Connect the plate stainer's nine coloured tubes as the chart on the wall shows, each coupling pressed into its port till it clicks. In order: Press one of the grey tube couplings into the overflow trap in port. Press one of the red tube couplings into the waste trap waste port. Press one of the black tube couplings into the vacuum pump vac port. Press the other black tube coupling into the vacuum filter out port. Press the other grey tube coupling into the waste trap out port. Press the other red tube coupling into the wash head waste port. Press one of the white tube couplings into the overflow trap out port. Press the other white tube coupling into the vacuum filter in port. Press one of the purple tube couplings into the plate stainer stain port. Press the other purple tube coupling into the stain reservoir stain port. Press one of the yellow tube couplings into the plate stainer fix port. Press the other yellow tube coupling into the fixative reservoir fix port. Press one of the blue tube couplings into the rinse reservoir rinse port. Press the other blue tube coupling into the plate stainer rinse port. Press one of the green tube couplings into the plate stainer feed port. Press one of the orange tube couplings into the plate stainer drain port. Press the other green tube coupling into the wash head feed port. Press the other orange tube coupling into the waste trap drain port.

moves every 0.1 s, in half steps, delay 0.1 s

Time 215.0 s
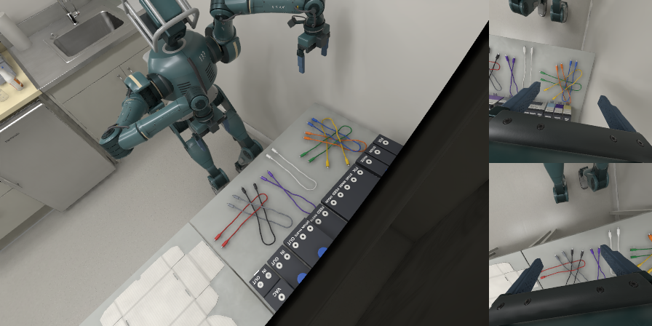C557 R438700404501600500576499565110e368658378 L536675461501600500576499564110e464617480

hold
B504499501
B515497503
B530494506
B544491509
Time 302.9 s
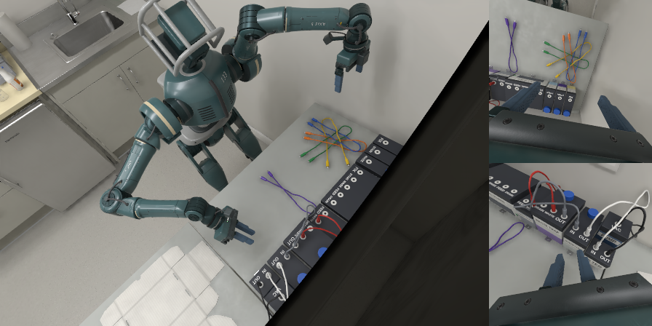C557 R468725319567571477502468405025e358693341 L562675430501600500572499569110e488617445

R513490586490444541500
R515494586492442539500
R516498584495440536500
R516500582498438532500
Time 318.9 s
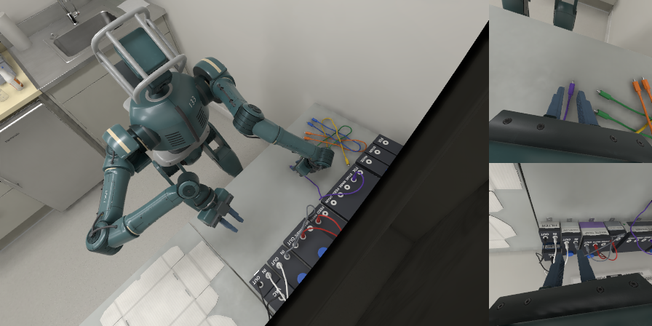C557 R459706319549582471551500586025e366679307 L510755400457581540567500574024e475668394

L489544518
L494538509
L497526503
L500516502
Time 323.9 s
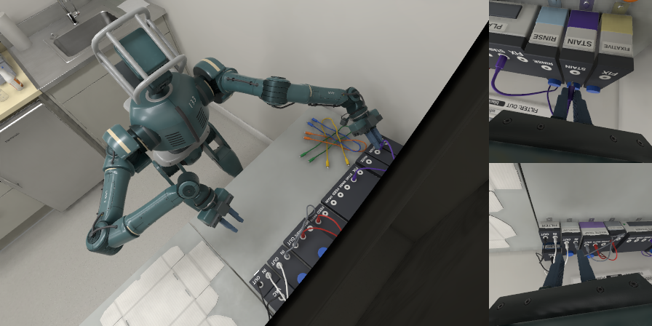C557 R459706319549582471551500586025e366680307 L591727394547559434582500558011e500660415

L497514505
L499514504
L500514502
L500514502
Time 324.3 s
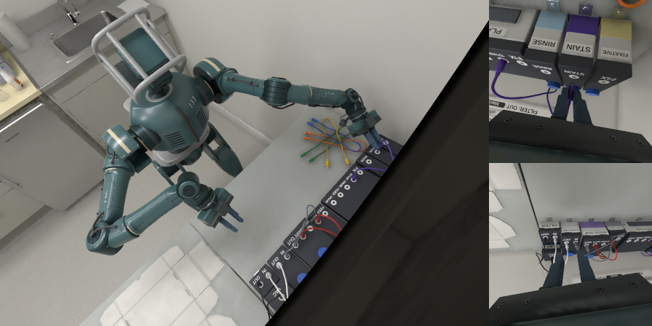C557 R459706319549582471551500586025e366680307 L590730395547558434582500558011e501662415

L500520502501500502500
L499528504505500503500
L497536505507500504500
L494546507509500506500
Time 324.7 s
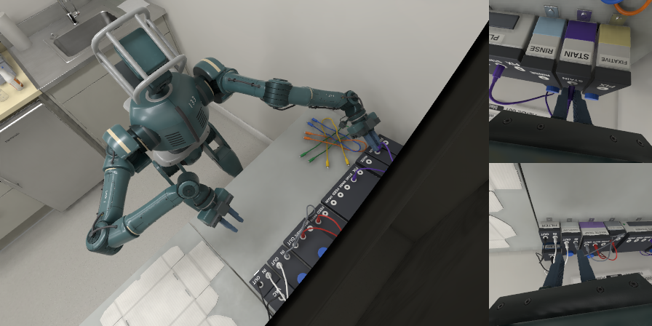C557 R459706319549582471551500586025e366680307 L590732395546559434582500557011e501664415

L494558509510500509500
L493562511
L493560511
L493558511
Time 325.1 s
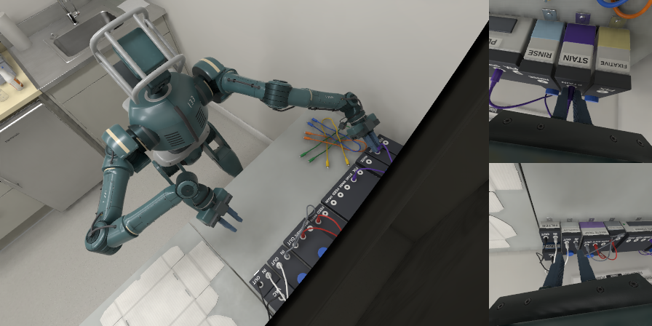C557 R458706319550582471551500586025e366680307 L590734395547558434582499557011e502665416

L496536507508500508500
L500514502503500505500
L500500500500500502500
L500492498
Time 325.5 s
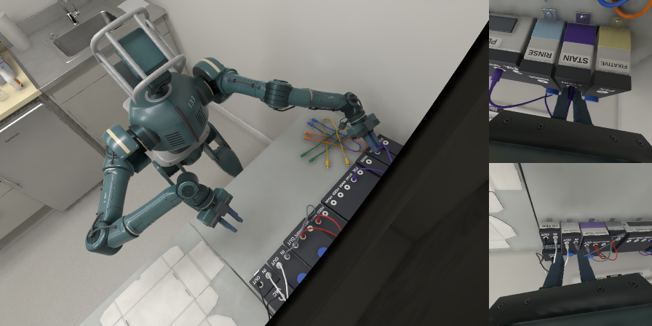C557 R459706319549582471551500586025e366680307 L590734395546558433582500557011e502664416

L500490498498500500500
hold
hold
L500494500500500498510
